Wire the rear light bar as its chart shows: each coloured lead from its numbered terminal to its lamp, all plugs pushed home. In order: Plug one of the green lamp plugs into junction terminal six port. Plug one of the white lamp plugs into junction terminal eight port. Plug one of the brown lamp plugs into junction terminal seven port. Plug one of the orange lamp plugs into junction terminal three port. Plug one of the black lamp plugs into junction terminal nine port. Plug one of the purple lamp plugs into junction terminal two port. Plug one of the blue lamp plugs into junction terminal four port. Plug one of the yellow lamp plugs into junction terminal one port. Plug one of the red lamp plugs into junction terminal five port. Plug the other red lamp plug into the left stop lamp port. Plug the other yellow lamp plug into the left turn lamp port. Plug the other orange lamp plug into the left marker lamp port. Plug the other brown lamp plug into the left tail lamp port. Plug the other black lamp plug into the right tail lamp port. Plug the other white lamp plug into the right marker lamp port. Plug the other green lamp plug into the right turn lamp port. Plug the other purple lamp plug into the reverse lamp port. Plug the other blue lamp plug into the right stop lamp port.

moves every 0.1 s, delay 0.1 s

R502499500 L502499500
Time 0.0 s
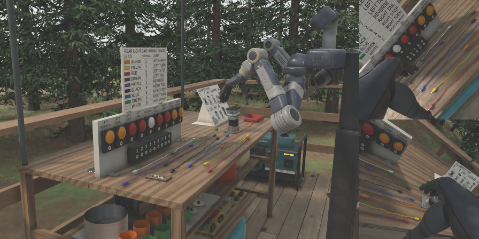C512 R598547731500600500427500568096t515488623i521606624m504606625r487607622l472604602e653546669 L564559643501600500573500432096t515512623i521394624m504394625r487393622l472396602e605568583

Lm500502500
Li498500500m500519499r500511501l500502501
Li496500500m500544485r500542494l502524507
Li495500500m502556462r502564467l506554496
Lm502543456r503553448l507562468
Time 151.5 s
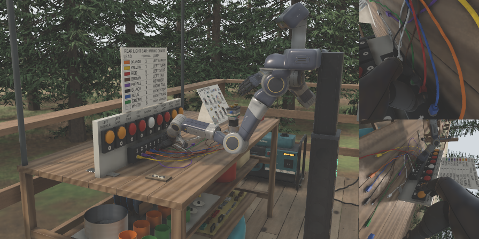C512 R602567785437571533454500411096t515488623i521606624m504606625r487607622l472604602e687571749 L473628684422559522456474414000t516464624i522443626m507455563r490457556l478459551e561600609

L498500500t502472488i499528485
Lt504471487i503530484
Li505529485
Lt505471486
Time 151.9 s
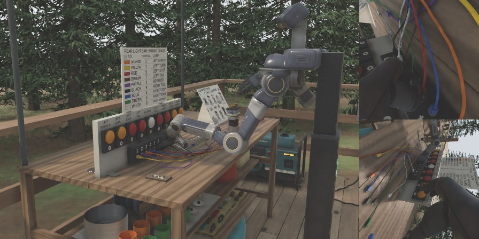C512 R602567785437571533454500411096t515488623i521606624m504606625r487607622l472604602e687571749 L473628684423560522456474414000t515464624i517443626m507455563r490457556l478459551e561600609

L497498501e495498498
L496498501
L495498501
L493498501
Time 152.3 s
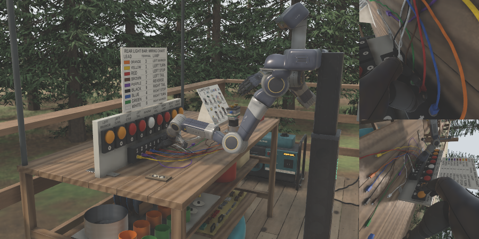C512 R602567785437571533454500411096t515488623i521606624m504606625r487607622l472604602e687571749 L473628684423560522456474414000t516464623i517443626m507455563r490457556l478459551e560600608

L492498501
L491498501
L491498501
L491498500t501473488l500499500
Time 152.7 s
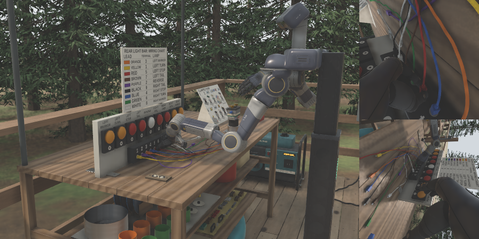C512 R603567785437570533454500411096t515488623i521606624m504606625r487607622l472604602e687571749 L473628685423560522455474415000t518463623i517442626m507455563r490457556l478459551e559599609

L491498500
L491498500501499501500
hold
Lt501471487i505531484
L490497499t502469485i506533481
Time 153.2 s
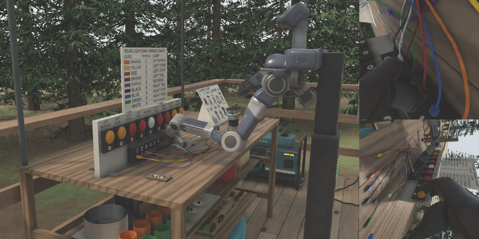C512 R603567785437570533454500411096t515488623i521606624m504606625r487607622l472604602e687571749 L472628685423560522455474414000t518464623i517443626m507455563r490457556l478458551e558599609

L490496499
L491496498
hold
L491496499
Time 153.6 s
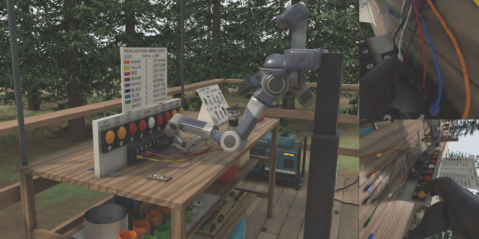C512 R602567785437571533454500411096t515488623i521606624m504606625r487607622l472604602e687571749 L472627685424561522455474415000t518464623i516443625m507455563r490457556l478458551e558599609

hold
L491496499
hold
hold
L496498499t501478491i504522490
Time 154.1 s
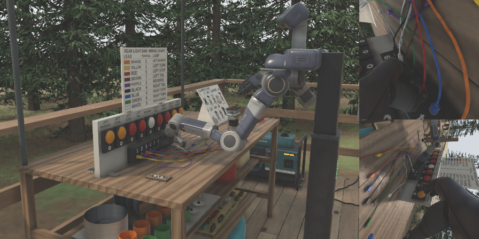C512 R602567785437571533454500411096t515488623i521606624m504606625r487607622l472604602e687571749 L472628685424561522455474415000t518464624i516443625m507455563r490457556l478458551e558598609

L500499499t500495498i501506498
L501499499t500501500i500499500
Lt500502500i500498500
L500499498t501503500i500497500
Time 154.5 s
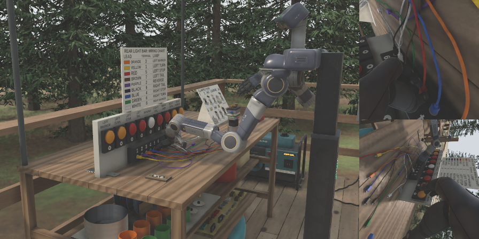C512 R602567785437571533454500411096t515488623i521606624m504606625r487607622l472604602e687571749 L472628685423559522456474414004t518467624i516440625m507455563r490457556l478458551e559599609

Lt500505500i500495500m500500501r500501501l500500501
Lt499506500i499493500m500502504r500502503l501502503
Lt498504501m500503505r500501503l501502506
Lm500501505r500502506l500501503
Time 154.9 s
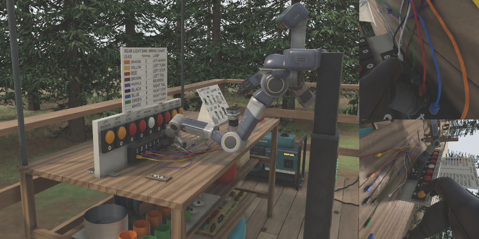C512 R602567785437571533454500411096t515488623i521606624m504606625r487607622l472604602e687571749 L471627684422559522456474414011t517472624i516436625m507457566r490458559l478460554e559599608

Ri499500500m500493500r500499500 L502500500t498501500m500500503r500500504l501502503
Ri497500500m500467494r500480501l501492504 Lt499500500i499497500m500500502r500501503l501502503
Ri495500500m501444473r501448487l503463506 Li499496500m500500502r500500502l501501503
Ri495500500m502448456r502437457l507439486 Lm500500502r500500502
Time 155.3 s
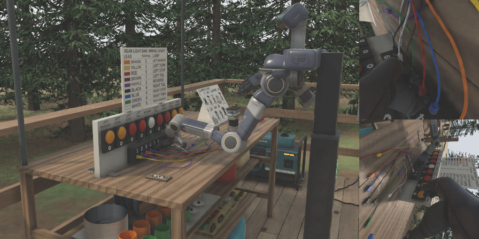C512 R602567785437571533454500411080t515488623i517605624m505561611r488570617l473581609e687571749 L472628684422559522456474414012t515473624i515435625m507457570r490459563l479461558e559599608

Rm502470460r502456447l507444457 Lm500500502r500500502l500500501
Rm501491477r502484459l505472452 Li499496501m500500502r500500502l500500501
Rm501497492r501498486l501496471 Li499496501m499500502
Rm500500494r500500498l500501493 Lm499500502
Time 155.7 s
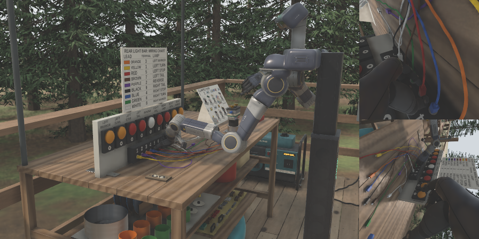C512 R602567785437571533454500411071t515488623i515605624m506543578r490540569l479539562e687571749 L472628684422559522456474414012t515473624i515434625m507457572r490459565l479461559e559599608

Rr500500498l500500498 Lm500500502
Rr500501496l500500498 Lm500499502
Rl500500498
R502501500500501500500t500505502i500490502
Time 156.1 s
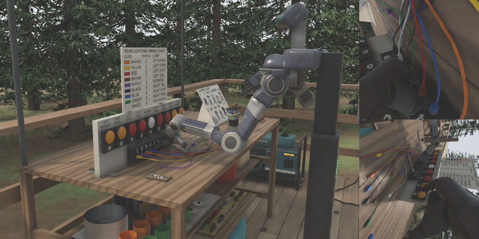C512 R602567785437571533454500411072t515488623i515605624m506544574r490540566l479539560e687571749 L472628684422559522456474414013t515473624i515434625m506457574r490459566l479461559e559599608

R507506506501507502500t500512502i500483502 L504498499
R512512513501514504500t500511501i500484501e499524481 L508495497500501500500
R517518520502520506500t500512500i500489500e489538474 L512490494
R519523524503523506500t500509500i500489500e479545469 L513486492i500499500
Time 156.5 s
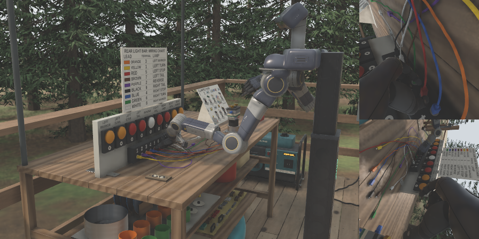C512 R608573793442566548435498424048t515502625i515587625m506544574r490540566l479539560e686581742 L476625683423559523455474415014t515473624i515431626m506456574r490459566l479461559e561601607

R520524525503525505500t500511500i500488500e472544469 L514485491501500499500i500502500
R519524525503526504500t500512500i500488500e468538471 L515482490
R519524526503527502500t500510500i500488500e466532473 L520475485502499498500i500502500
R520524527502527501500t500510500i500490500e465526477 L525468479502499497500
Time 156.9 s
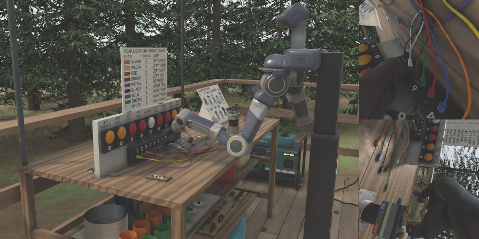C512 R617584806462561570411496455028t515515625i515572626m506544574r490540566l479539560e672598729 L484615678424560524455477414013t515473624i515433626m506456574r490459566l479461559e566603605

R520524527501526501500t500509500i500494500e466520481 L525466469502500496500
R520524528500526500500t500510500i500496500e473514484 L520466459502500496500
R519524528498527499500t500500499i500497499 L514468452503500496500
R518523529497527499500t500509498i501488497m500500499r500500499l500501498 L510472448503500496500
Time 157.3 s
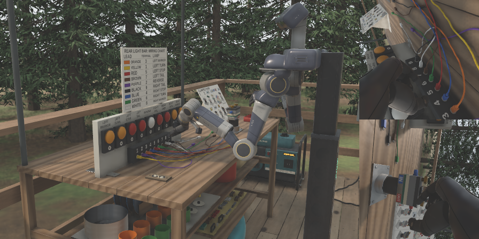C512 R627596819492563577400496493017t515522624i516566625m506544574r490540566l479539560e661605722 L492601660427563526454483413013t515473624i515433626m506456574r490459566l479461559e571605601

R518522530496526499500t500504500i500499500m500500501r500499500l500501500 L507474447502499496500
R518522530494526499500t500508499i500495499m500500499r500500499l500500499 L505474446502499496500
R518521530493525500500t501515496i502489496m500500497r500500497l500500498 L505473446502500497500
R518521530492525501500t500502500i499500500m500500501r500501500l500499500 L506473446503500497500
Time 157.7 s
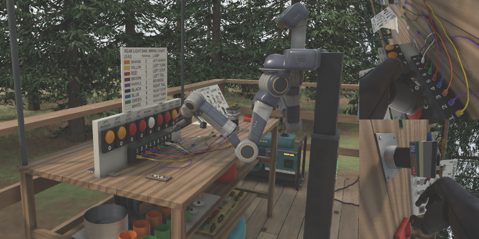C512 R635605830518569570404497527005t515531623i516559624m506544573r490540565l479539559e659604723 L494592640430566528454487412013t515473624i515433626m506456574r490459566l479461559e569604596

R518520531492525503500t500496502i499508502m500500502r500500501l500500501 L506474446503500496500
R517519530492524503500t499491503m500500502 L506474446502500496500e484487474
R516517528492522503500r500500501 L506473446502500496500e488483460
R514514523493519504500 L506473446503500496500e494479451
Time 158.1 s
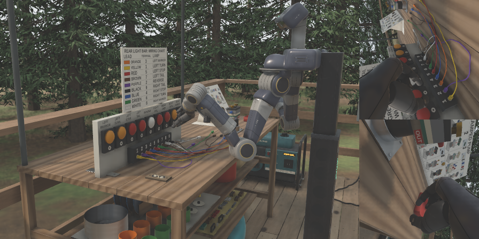C512 R644615842536579550419500559012t515527625i515566625m506544574r490540566l478539559e657601732 L497580617433568530453493412013t515473624i515433626m506456574r490459566l479461559e563599584

R508507513497511503500 L506475447503500496500e499477450
R502500504 L506477451502500497500e503476453
L505481460502499498500e506478460
L503486469501499498500e507481468
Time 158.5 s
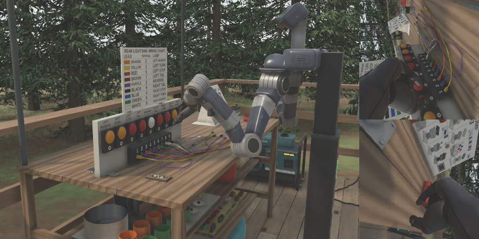C512 R646617845539581544426500567013t515527625i515566626m506544574r490540566l478539559e657599735 L499571597436570532453498412013t515473624i515433626m506456574r490459566l479461559e565589564

L502490479501500498500e507484476
L502492486e506488483
L502496492e504494491
hold
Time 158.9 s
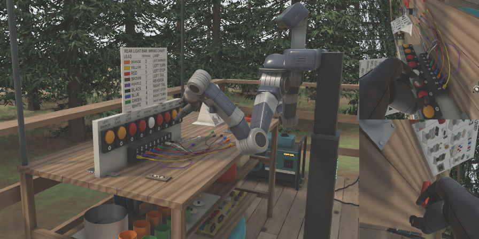C512 R646617845539581544426500567013t515527625i515566626m506544574r490540566l478539559e657599735 L500567590438571533453500412013t515473624i515433626m506456574r490459566l479461559e567584556

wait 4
L501499500
hold
hold
hold
B500503500
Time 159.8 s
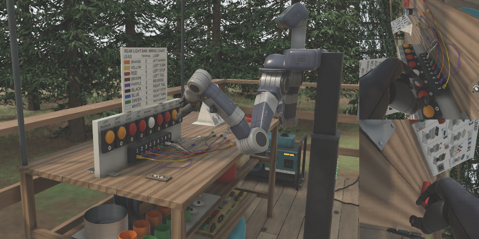C512 R646617845539581544426500567013t515527625i515566626m506544574r490540566l478539559e657599735 L500567590437571533453500412013t515473624i515433626m506456574r490459566l479461559e567584556

B500510500
B500520500
B500529500
B500538500
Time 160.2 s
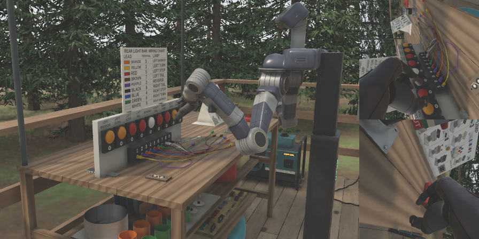C512 R642618839539581544426500567013t515527625i515566626m506544574r490540566l478539559e653599728 L497567584437571533453500412013t515473624i515433626m506456574r490459566l479461559e563584549

B500547500
B500554500
B500558499
B500562499
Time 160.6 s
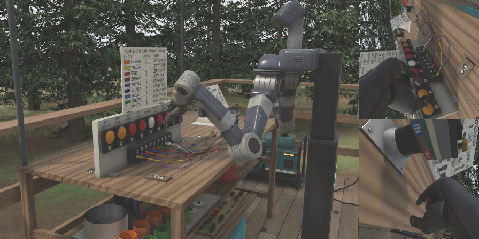C512 R632617818539581544426500567013t515527625i515566626m506544574r490540566l478539559e643599708 L486567564437571533453500412013t515473624i515433626m506456574r490459566l479461559e553584529

L501500500 B500565500
B500567500
B500567500
B500565500
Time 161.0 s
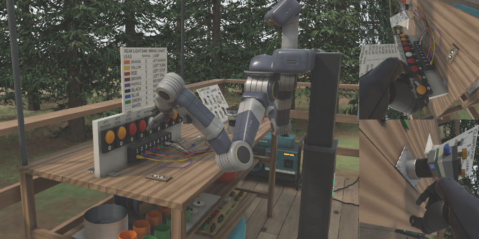C512 R618617792539581544426500567013t515527625i515566626m506544574r490540566l478539559e629599683 L472567538438571533453500412013t515473624i515433626m506456574r490459566l479461559e539584504

B500561500
B500556499
B500550500
B500543500
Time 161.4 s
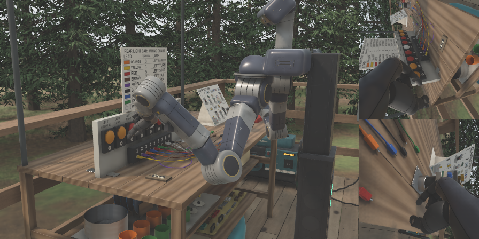C512 R605617768539581544426499567013t515527625i515566626m506544574r490540566l478539559e618599661 L459568513438571533453500412013t515473624i515433626m506456574r490459566l479461559e528584481

B500534500
B500525500
B500516500
hold
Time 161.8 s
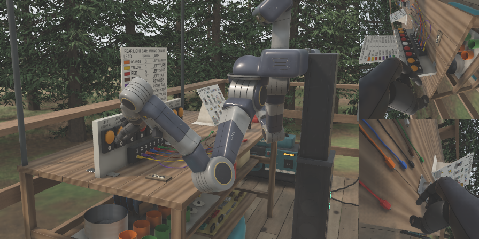C512 R601616759539581544426500567013t515527625i515566626m506544574r490540566l478539559e612599650 L455568505438571533453500412013t515473624i515433626m506456574r490459566l479461559e522584471

hold
hold
hold
hold
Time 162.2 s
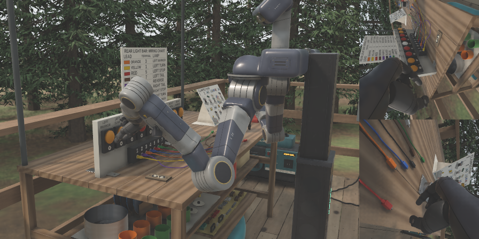C512 R602617760539581544426500567013t515527625i515566626m506544574r490540566l478539559e612599650 L455567506438571533453500412013t515473624i515433626m506456574r490459566l479461559e522584471

hold
R498510495505499495500
R497523493510499491500
R495528491512498490500
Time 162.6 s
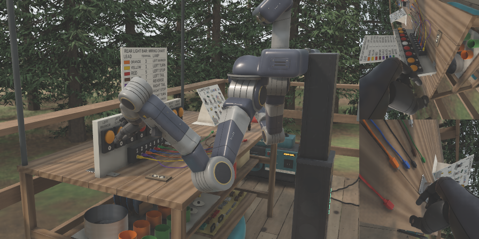C512 R601622759544575550425500566013t515527625i515566626m506544574r490540566l478539559e611602645 L455567505438571533453500412013t515473624i515433626m506456574r490459566l479461559e522584471

R495526491512498490500
R496525492509498492500
R498523494505499495500t500504500i500497500
R499519497t500506499i500495499
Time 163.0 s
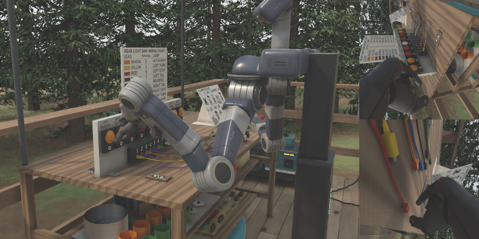C512 R599633756551562560423500564011t515528625i515565626m506544574r490540566l478539559e608606635 L455567505438571533453500412013t515473624i515433626m506456574r490459566l479461559e522584471

R500514499501500500500t500503500i500497500
R501508500t500505499i500495499
Rt500499500i500500501
Rt500499500i500501500
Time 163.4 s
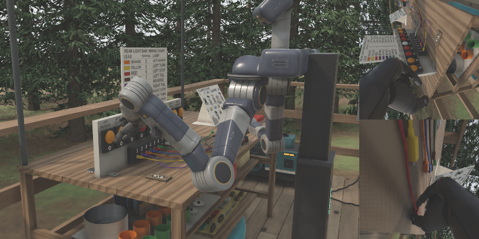C512 R599636756551561560423500564006t515531624i516562626m506544574r490540566l478539559e608607634 L455567505438571533453500412013t515473624i515433626m506456574r490459566l479461559e522584471

Rt500502500i500498500
Rt500504500i500494500
Ri500495500
Rt500504500
Rt501505499i501495498
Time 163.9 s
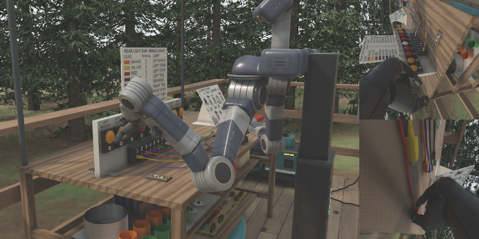C512 R599636756551561560423500564003t515534625i516559626m506544574r490540566l478539559e608607634 L455567505438571533453500412013t515473624i515433626m506456574r490459566l479461559e522584471

Rt501510497i502490497m500500497r500500497l501500498
Rt501514495i502486495
Rm500500497r500500497l501501497
Rt501515495i502485494m500500497r500500497l501500497
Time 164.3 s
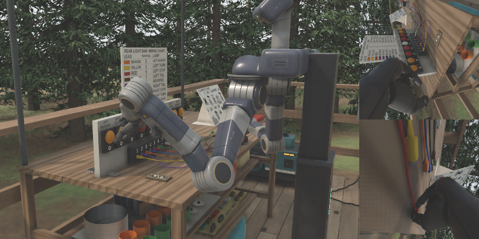C512 R599636756551561560423500564001t515535624i516558626m506544571r490540563l479539557e608607634 L455567505438571533453500412013t515473624i515433626m506456574r490459566l479461559e522584471

Rm500500497r500500497
Rm500500497r500500497l500500498
R501498500t502517494i503483493m500500497r500500497l500500498
R501489500t503526489i505475488m500500497l500500498
